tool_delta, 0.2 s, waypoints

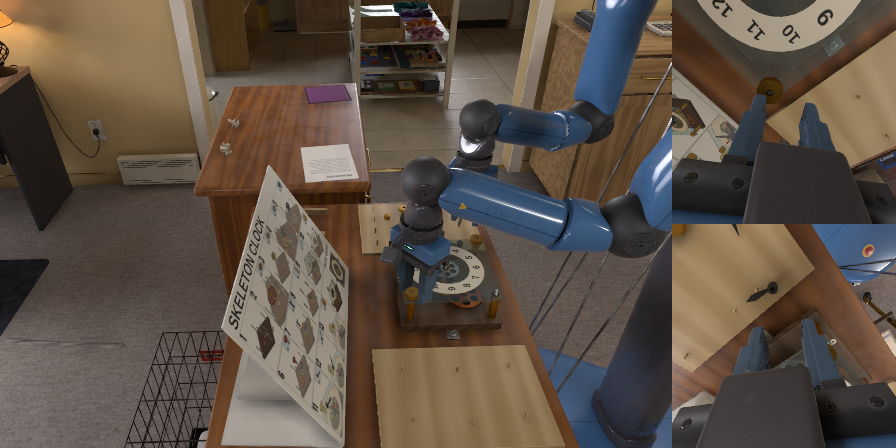R 264 644 924, 1 100 0, 87 -1 -49, 35. L 126 638 691, 0 100 0, 65 0 -76, 35. Base. Camera 752, -1 58 81, 100 2 0

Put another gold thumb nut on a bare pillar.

R541464519501501509505 L491513502500500449500 B500500500
